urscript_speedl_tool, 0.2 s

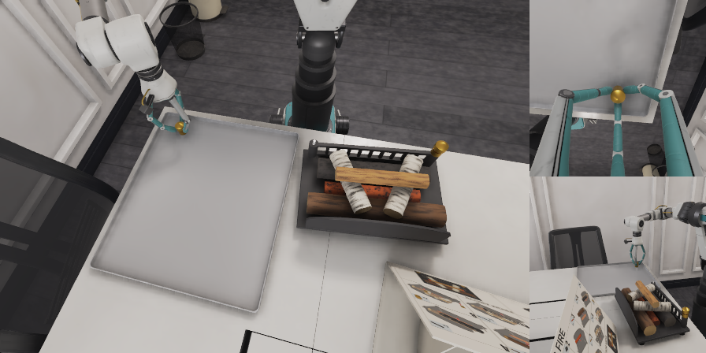R -292 663 516, 0 100 0, -78 0 62, 25, tips 0 -18 199, 17 9 199, -16 9 199. Base. Camera 694, -6 89 46, 100 7 0

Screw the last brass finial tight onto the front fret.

speedl(in_tool([0.000, 0.000, -0.042, 0.00, 0.00, 0.00]), a=5)
rq_move(242)
set_thumb([0.000, 0.015, -0.008])
set_index([-0.021, -0.012, -0.013])
set_middle([0.017, -0.011, -0.009])
set_base([0.000, 0.000, 0.00])
